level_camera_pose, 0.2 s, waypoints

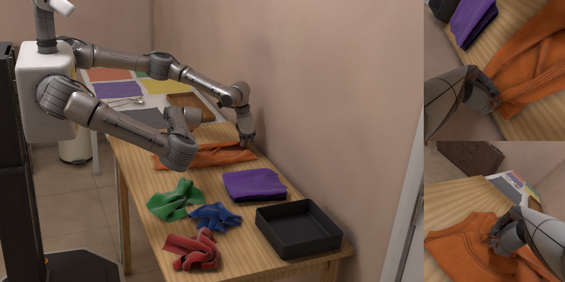R -116 943 1784, 0 100 0, -46 0 89, 2, tips 18 46 131, 24 63 134, 6 65 133, -11 65 131. L 166 923 1878, 5 86 51, -34 -47 82, 0, tips 18 -45 132, 24 -61 135, 6 -59 134, -11 -57 132. Base. Camera 1747, 2 44 90, 100 -4 0
R471736696500600500454500589002t500500500i500500500m500500500r500500500 L542731719505586551466453582000t500500500i500500500m500500500r500500500 B500500500

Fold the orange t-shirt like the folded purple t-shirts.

R471736696500600500454500589000t499504499i499496499m500498500r500498500 Lt500490496i499507497m500502499r500499500
